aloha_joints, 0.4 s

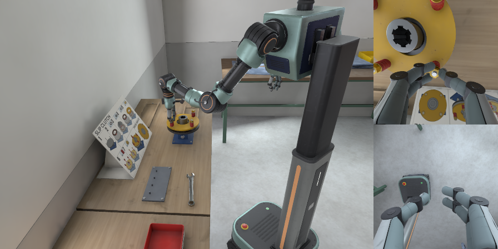R joints -8 28 121 29 -109 105, 362 -322 1040, 0 0 -100, 0 -100 0, 22, tips 0 -20 145, 12 19 146, -12 19 147. L joints 20 21 79 23 -98 -48, 525 378 999, 3 -4 -100, -72 69 -5, 7, tips 0 13 145, 12 -9 146, -12 -13 146. Torso joints 931. Base. Camera -561 1053 1699, 70 -51 -50, -60 -80 -4
[0.350, 0.374, 1.372, 0.403, -1.704, -0.836, 0.05, 0.000, 0.013, 0.145, 0.012, -0.009, 0.146, -0.012, -0.013, 0.146, -0.141, 0.482, 2.113, 0.511, -1.907, 1.825, 0.17, 0.000, -0.020, 0.145, 0.012, 0.019, 0.146, -0.012, 0.019, 0.147, 0.931, 0.000, 0.000, 0.000]

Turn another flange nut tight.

[0.398, 0.368, 1.298, 0.398, -1.730, -1.761, 0.00, 0.000, -0.002, 0.138, 0.012, 0.002, 0.141, -0.012, 0.002, 0.140, -0.140, 0.479, 2.113, 0.508, -1.909, 1.824, 0.17, 0.000, -0.020, 0.145, 0.012, 0.018, 0.146, -0.012, 0.019, 0.147, 0.931, 0.000, 0.000, 0.000]
